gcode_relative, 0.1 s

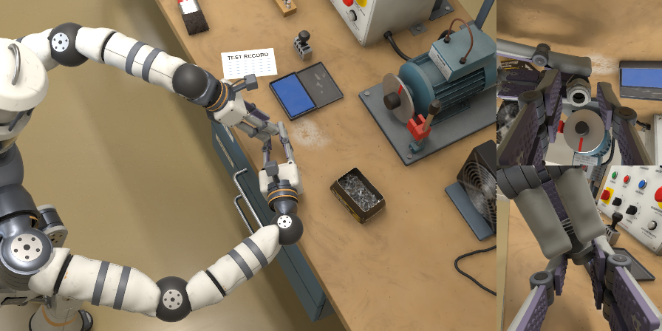R 635 -172 76, 39 91 -11, 89 -34 30, 23. L 617 -152 109, 58 -30 -76, 24 95 -19, 35. Camera 194 -847 1601, 21 38 -90, 89 -46 1

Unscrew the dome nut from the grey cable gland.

T1 G91 G1 X0.0 Y0.0 Z0.0 A0.0 B0.0 C0.0 S0.0
T2 G91 G1 X0.0 Y0.0 Z0.0 A0.0 B0.0 C0.0 S13.0
